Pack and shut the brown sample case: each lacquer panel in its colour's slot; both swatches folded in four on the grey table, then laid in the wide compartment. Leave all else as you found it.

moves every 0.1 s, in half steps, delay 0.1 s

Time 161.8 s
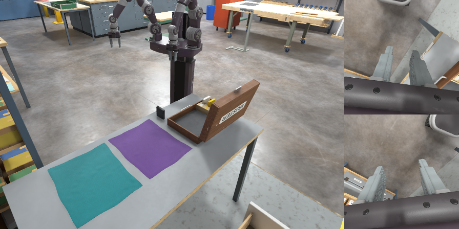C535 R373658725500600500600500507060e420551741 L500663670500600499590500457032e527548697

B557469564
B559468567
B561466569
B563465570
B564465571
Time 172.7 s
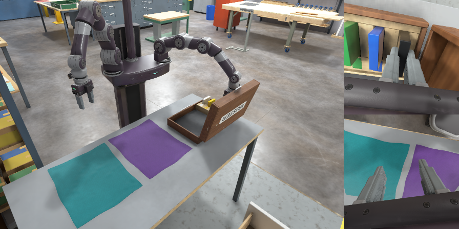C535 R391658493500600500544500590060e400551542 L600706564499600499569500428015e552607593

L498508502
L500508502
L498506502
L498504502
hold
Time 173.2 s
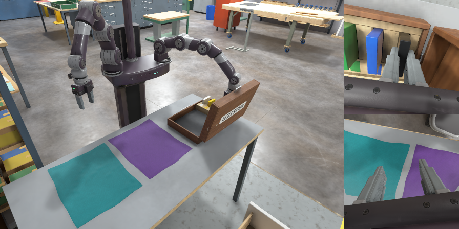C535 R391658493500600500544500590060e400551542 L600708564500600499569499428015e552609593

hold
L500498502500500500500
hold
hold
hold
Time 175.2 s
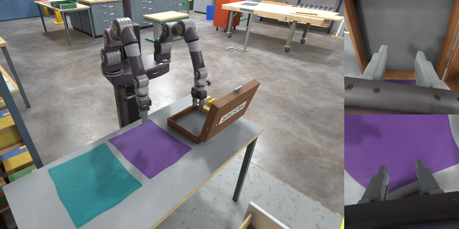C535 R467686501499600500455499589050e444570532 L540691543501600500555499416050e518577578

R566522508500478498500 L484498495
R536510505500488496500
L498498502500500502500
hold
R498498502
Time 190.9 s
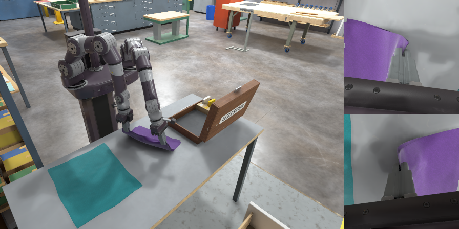C535 R433710498500600500545500589002e422584505 L490709470525596488455500411002e458607526

R468558439 L468558441494500490500
R474548445498500500538 L472550447494500492538
R480528453 L476530455
R481508459 L481510463
R483496465 L483498465
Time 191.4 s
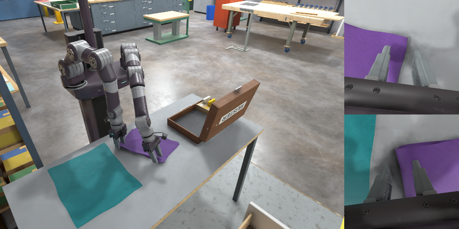C535 R425721484500600500545500589040e418594492 L482720456530594485455500411040e451628522

R487490468 L485490469
R491472478500500500500 L489474480500500502500
R494454486500498500516 L494456492502498504516
R498440492500486500500 L505438522502488508500
R504434494500472500500 L516432557504472510500
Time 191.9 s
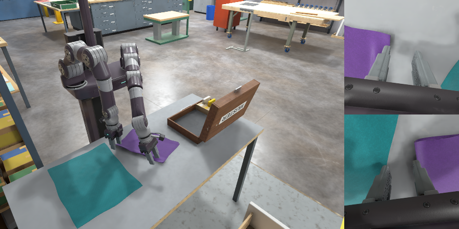C535 R424713479500600500541500591056e414586488 L481712453528595487459500409056e450626521

R510448488500454500500 L523444589504454512500
R515468479500440502500 L526466611504440514500
R525478475498434502500 L520476617504432514500
R533480477498434500500 L512480614502430514500
R541478481500434500500 L502480614500432514500
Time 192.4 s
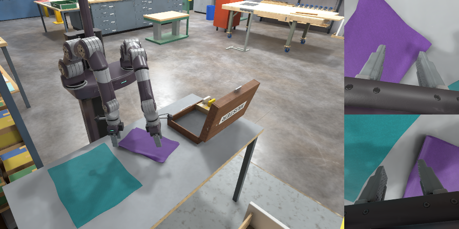C535 R429703473500600500488500599056e412580490 L486702480519598500511498401056e458599528

R547478486500434500500 L494478610500432512500
R554480492498434500500 L486478604500432512500
R560480498498434500500 L481480597496432512500
R568478502498434500500 L475482591494432512500
R570480508500434500500 L471482583494434512500
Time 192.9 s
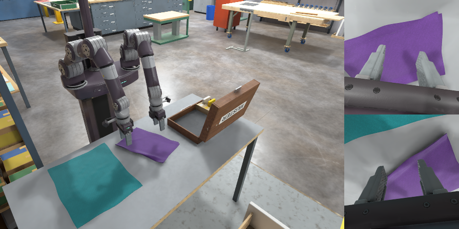C535 R445698471500600500432500573056e416580493 L483697506506600503568498426056e461583540

R564482514500442500500 L472482569494440510500
R551486516500454498500 L476484553494450506500
R528490509500474498500 L485490531498472504500
R508496504 L494496512500490502500
R500498500
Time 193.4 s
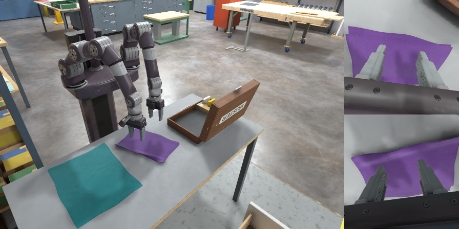C535 R456695473500600500411500545056e421582496 L478694517500600499589499455056e461576547

R498500500500500500500
L498500502
R498502504500500500497 L498502502500502500497
R500518510500502500500 L498520500502502500500
R503542518500504500500 L498542498504504500500
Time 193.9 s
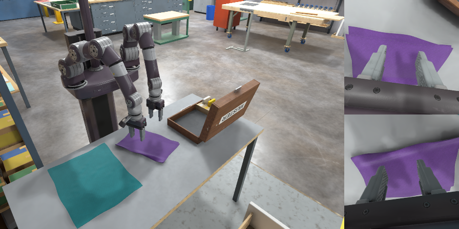C535 R456698475500600500411500546053e421583496 L478698517500600501589500454053e462577546

R505566526500506500500 L500566498504506498500
R505578528498506498500 L500578498504506498500
R503574524498504498500 L498574500502504498500
R501562516 L496562500500504498500
R500552510500502500500 L498552502
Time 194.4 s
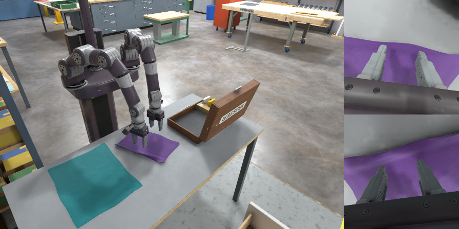C535 R457718480500600500413500549053e428597497 L478717516501600504586501450053e465593538

R500542506 L498542502
R498524502500500498500 L498524502
hold
hold
hold
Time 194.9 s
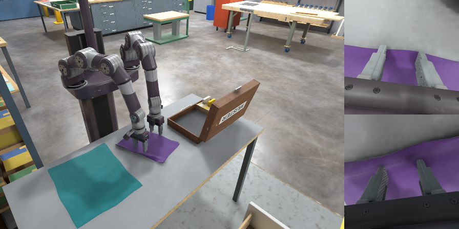C535 R457722480500600500413500550053e429602496 L478721516501600503586500450053e465599537

R500498502 L500498500
hold
R502498500
hold
hold
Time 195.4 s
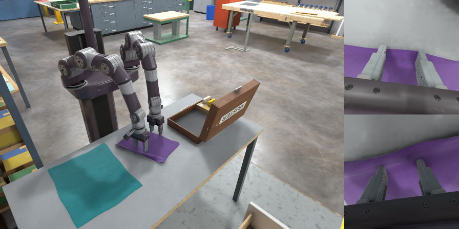C535 R458722480500600500413500550053e429602497 L478721516501600503586500450053e465599537

hold
R500500502 L498500502
R500506502 L498506502
R498508500 L498510500
R498510500 L500510500
R498510502 L500508502
R498510502 L498508502
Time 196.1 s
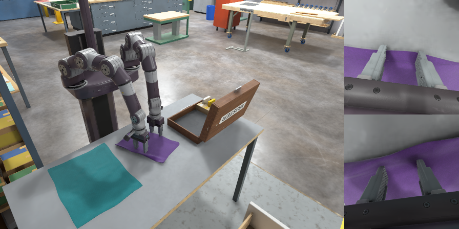C535 R458724480500600500413500550053e430605496 L478723516501600503586500450053e466601536

R500508502 L498510502
R500508500 L498510502
R498498500 L498498502
hold
hold
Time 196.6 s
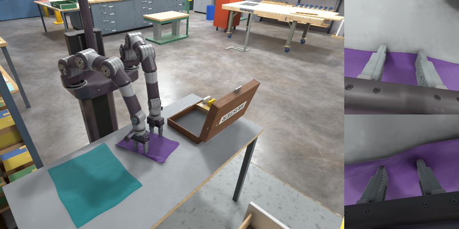C535 R458725480500600500413500550053e430605496 L478724516502600503586500450053e466601536

hold
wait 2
R500502502 L498502502
R500506502 L498506502
R500508500 L498508502
R500508500500500500490 L498508502502500500490
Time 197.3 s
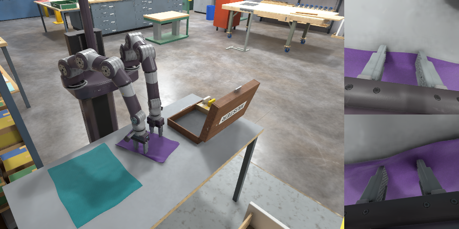C535 R458725480500600500413500550054e430606496 L478724516502600503586500450053e466602536

R500510502500500500490 L498510502502500500490
R500510502500500498490 L498510502502500500490
R498510502500500498490 L498510502502500502490
R498510502500500500490 L500510502500500502490
R498502500498500500490 L498502502500500500490
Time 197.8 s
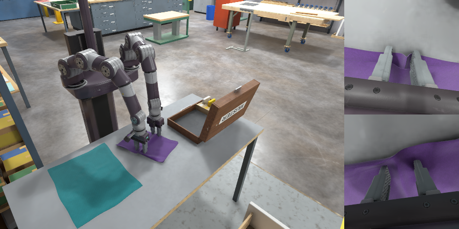C535 R458725480500600500413500549034e430606496 L478724516502600502586500450024e466602536

R498496500498500498490 L498496504502500500490
R498494502500500498490 L498494504502500500490
R498494502500500500490 L498494502500500500493
R498498502500500500493 L498496502500500500486
R498498502500500500493
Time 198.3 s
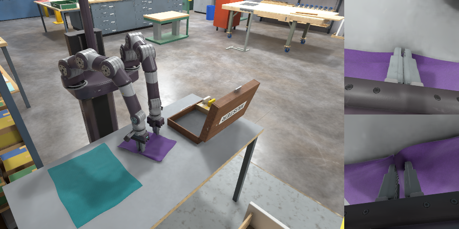C535 R458725480500600500413500549008e430605496 L478724516501600503587500450002e466601536

hold
hold
hold
R498476502 L498472500498500500500
R498446504500502498500 L498444502
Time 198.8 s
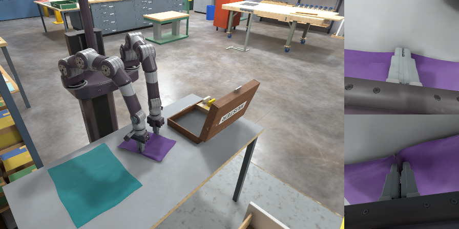C535 R458724480500600500413500550007e429603497 L478723516501600503587501450002e465599537

R490420514500506498500 L494420508498504502500
R477406525500510500495 L489406516496510502500
R465402541500518502500 L487402526498518502500
R456406554500524502500 L483406533500522502500
R452410558502526502500 L481408535502524502500
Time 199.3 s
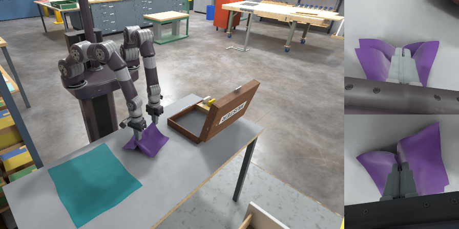C535 R452701487501600499419501558005e422579504 L476700520501600500581499442002e461577547

R452414558502526502500 L481414533502526500500
R458430549502522502500 L483430527502522500500
R471448537502516502500 L487448520502516500500
R483472519 L494472510502510502500
hold
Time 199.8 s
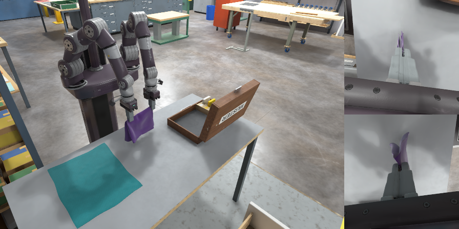C535 R443683499500600499431501573004e412564513 L472682527501600500569499428002e455564557

hold
R500498500500502500500
hold
hold
hold
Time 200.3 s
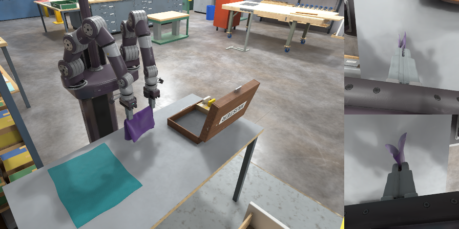C535 R442683499500600500432500573004e411564513 L472682527500600501569501427002e455564557

hold
L500498500
L500498500
R496498502
hold
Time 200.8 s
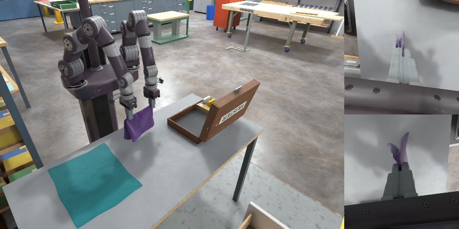C535 R442683499500600500432500573004e411564513 L472682527500600501569501427002e455564557

hold
hold
hold
hold
hold
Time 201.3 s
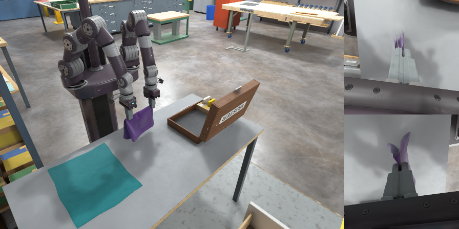C535 R442682499500600500432500573004e411564513 L472682527500600501569501427002e455564557

hold
hold
hold
hold
hold
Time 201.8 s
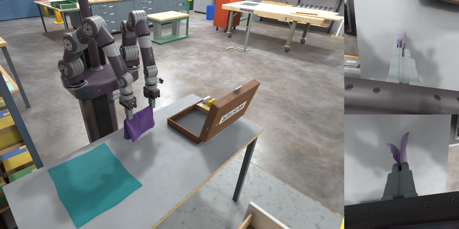C535 R442682499500600500432500573004e411564513 L472682527500600501569500427002e455564557

hold
hold
hold
hold
hold
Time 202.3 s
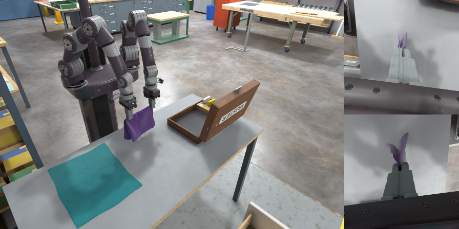C535 R442682499500600500432500573004e411564513 L472682527500600501569500427002e455564557

hold
hold
hold
hold
hold
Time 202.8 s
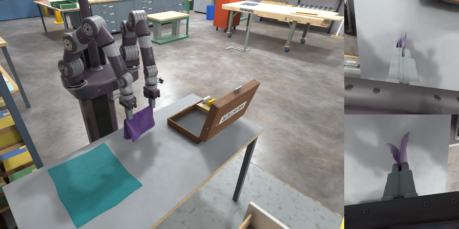C535 R442683499500600500432500573004e411564513 L472682527500600501569500427002e455564557

hold
hold
hold
hold
hold
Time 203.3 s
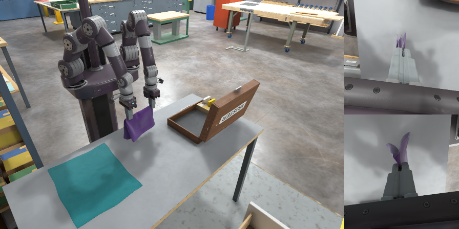C535 R442683499500600500432500573004e411564513 L472682527500600501569500427002e455564557

hold
hold
hold
hold
hold
